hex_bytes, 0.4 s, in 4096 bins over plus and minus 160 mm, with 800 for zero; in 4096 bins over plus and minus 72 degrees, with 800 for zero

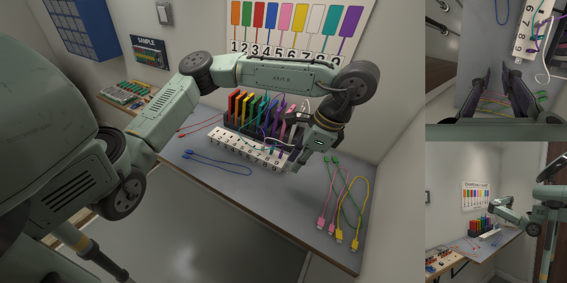R 216 412 366, -18 98 8, 41 0 91, 24. Base. Camera 534, -3 66 75, 100 4 0

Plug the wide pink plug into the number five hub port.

5C96C085B760796BD9948800800800
